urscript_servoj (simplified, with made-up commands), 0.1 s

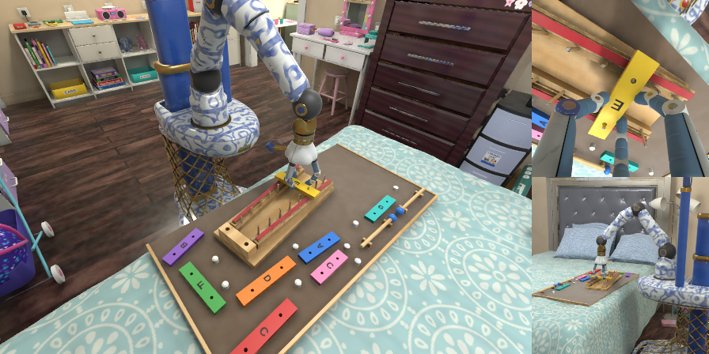R joints 14 35 22 106 -18 42 -79, 511 32 81, 0 1 -100, -14 99 1, 41, tips 0 -26 148, 24 17 147, -25 17 147. Torso joints 416. Base. Camera 900 -440 597, -58 51 -64, 65 76 1
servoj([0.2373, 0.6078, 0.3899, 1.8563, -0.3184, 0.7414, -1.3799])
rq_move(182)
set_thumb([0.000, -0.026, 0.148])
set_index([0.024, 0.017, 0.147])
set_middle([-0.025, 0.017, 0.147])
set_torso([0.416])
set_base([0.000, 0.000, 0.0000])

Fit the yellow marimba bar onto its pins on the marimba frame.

servoj([0.2346, 0.6083, 0.3899, 1.8555, -0.3186, 0.7416, -1.3775])
rq_move(181)
set_thumb([0.000, -0.027, 0.148])
set_index([0.025, 0.017, 0.147])
set_middle([-0.026, 0.017, 0.147])
